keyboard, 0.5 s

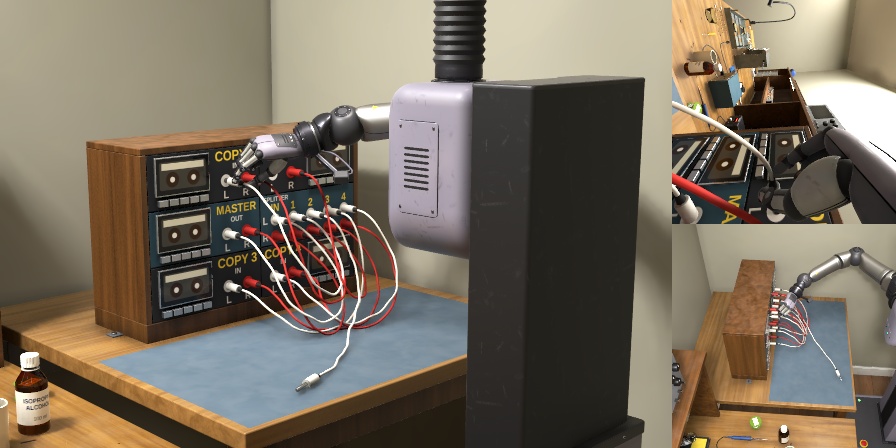R -160 267 1764, -66 71 24, -66 -41 -63, 10, tips 13 24 105, 13 55 106, 6 37 58, -8 34 53. Base. Camera 1334, 0 19 98, 100 0 0

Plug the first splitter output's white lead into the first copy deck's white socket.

> f1 x9 thumb 0 6 0 index 0 -8 0 middle 0 -2 3 ring 0 0 1
